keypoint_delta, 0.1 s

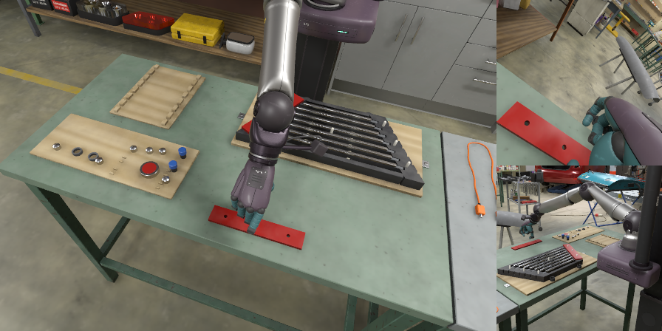R 46 614 360, 0 100 1, -31 1 -95, 32, tips 16 14 108, 16 79 109, 6 43 74, -10 40 66, -21 39 59. Base. Camera 1525, 3 77 63, 100 -4 0

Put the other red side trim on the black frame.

R500509500502500504499500495t500499500i500500500m500501499r500500500l500501499
